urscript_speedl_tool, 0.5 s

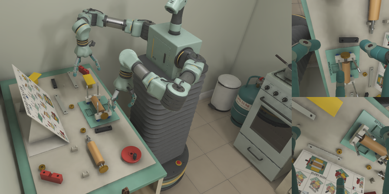R -277 803 1211, 0 100 0, 53 0 -85, 142, tips 0 -82 147, 71 41 147, -71 41 147. L -51 805 930, -12 99 -12, -55 -17 -82, 78, tips 0 47 147, 41 -24 147, -41 -24 147. Base. Camera 1847, 6 63 77, 100 -9 0

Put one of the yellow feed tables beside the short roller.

speedl(in_tool([0.000, -0.003, 0.001, 0.00, 0.00, 0.00]), a=5) # right
rq_move(0) # right
set_thumb([0.000, 0.000, 0.000]) # right
set_index([0.000, 0.000, 0.000]) # right
set_middle([0.000, 0.000, 0.000]) # right
speedl(in_tool([-0.003, 0.000, 0.000, 0.00, 0.01, 0.00]), a=5) # left
rq_move(115) # left
set_thumb([0.000, 0.000, 0.000]) # left
set_index([0.000, 0.000, 0.000]) # left
set_middle([0.000, 0.000, 0.000]) # left
set_base([0.032, -0.170, 0.489])
